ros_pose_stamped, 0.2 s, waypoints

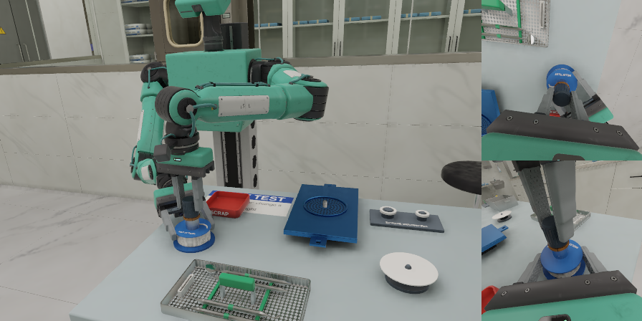R 744 215 30, 66 65 -37, 71 -71 1, 77. L 749 219 94, -1 1 -100, -8 -100 -1, 32. Base. Camera 1339 555 419, -89 -32 -33, -33 94 -5
right_pose: {position: {x: 0.7437, y: 0.2155, z: 0.0295}, orientation: {x: -0.764, y: -0.320, z: -0.520, w: 0.210}}
right_gripper: {position: 0.0768}
left_pose: {position: {x: 0.7487, y: 0.2195, z: 0.0944}, orientation: {x: -0.999, y: 0.042, z: 0.004, w: 0.003}}
left_gripper: {position: 0.0324}
base: {forward: 0.0000, left: 0.0000, turn_left: 0.000}

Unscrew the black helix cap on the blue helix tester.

right_pose: {position: {x: 0.7440, y: 0.2160, z: 0.0294}, orientation: {x: -0.765, y: -0.319, z: -0.519, w: 0.210}}
right_gripper: {position: 0.0668}
left_pose: {position: {x: 0.7486, y: 0.2190, z: 0.0951}, orientation: {x: -0.979, y: -0.201, z: 0.003, w: 0.004}}
left_gripper: {position: 0.0280}
base: {forward: 0.0000, left: 0.0001, turn_left: 0.000}
